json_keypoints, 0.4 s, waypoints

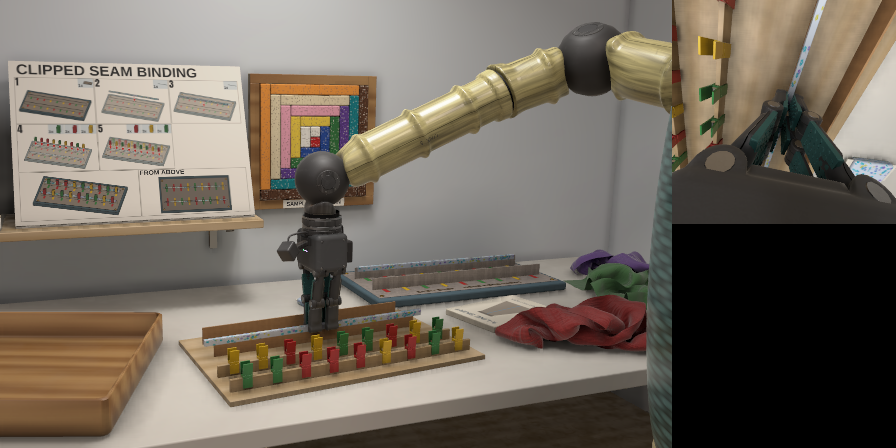R 719 187 824, 0 0 -100, 100 -1 0, 5. Base. Camera -306 699 1200, 87 -46 -19, -46 -89 2
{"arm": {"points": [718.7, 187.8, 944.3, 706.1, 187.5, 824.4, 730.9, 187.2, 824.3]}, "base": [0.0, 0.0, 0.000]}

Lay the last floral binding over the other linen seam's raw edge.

{"arm": {"points": [718.0, 188.2, 948.2, 708.7, 187.5, 828.1, 728.7, 187.1, 828.3]}, "base": [0.3, 0.0, 0.001]}
